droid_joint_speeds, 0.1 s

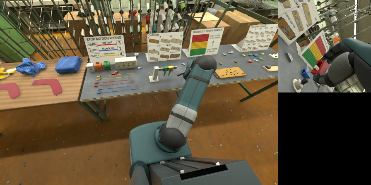R joints 38 54 91 -46 -20, 658 -459 124, 43 -59 -68, 73 -22 65, 34, tips 16 22 124, 21 70 125, 4 72 125. Torso joints 619. Base. Camera 10 161 758, 55 -9 -83, -16 -99 0

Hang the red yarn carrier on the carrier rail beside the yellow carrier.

[0.00, 0.06, 0.03, -0.28, 0.08, 0.80, 0.000, 0.000, 0.000, 0.000, 0.000, 0.000, 0.000, 0.000, 0.000, 0.000, 0.000, 0.000, 0.00]
